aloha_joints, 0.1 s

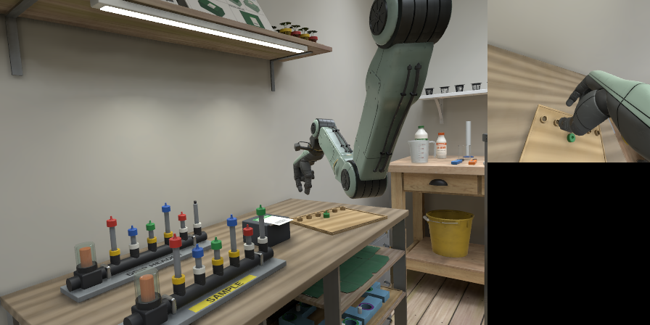R joints 61 28 91 8 -81 -10, 441 -556 133, 3 -1 -100, 65 -76 3, 18, tips 19 30 149, 20 82 150, 8 52 89, -14 49 80. Torso joints 655. Base. Camera 102 762 378, 40 -91 -10, -92 -40 -6
[1.070, 0.483, 1.592, 0.146, -1.419, -0.179, 0.15, 0.019, 0.030, 0.149, 0.020, 0.082, 0.150, 0.008, 0.052, 0.089, -0.014, 0.049, 0.080, 0.655, 0.000, 0.000, 0.000]

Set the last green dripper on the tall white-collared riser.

[1.132, 0.487, 1.567, 0.104, -1.388, -0.137, 0.15, 0.019, 0.030, 0.149, 0.019, 0.082, 0.150, 0.007, 0.052, 0.089, -0.014, 0.049, 0.080, 0.655, 0.000, 0.000, 0.000]
